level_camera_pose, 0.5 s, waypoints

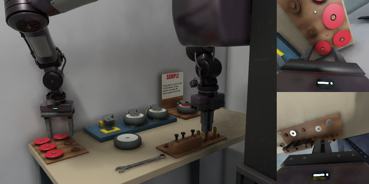R 228 308 851, 0 100 0, 90 0 43, 10. L -299 334 912, 0 100 8, -100 0 -1, 68. Base. Camera 1202, -1 20 98, 100 3 0
R557577463500600500590500543010 L425583478500600508400500499068 B500500500

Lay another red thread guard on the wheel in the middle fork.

R557577463500600500590500544000 L425583478500600507400500499051
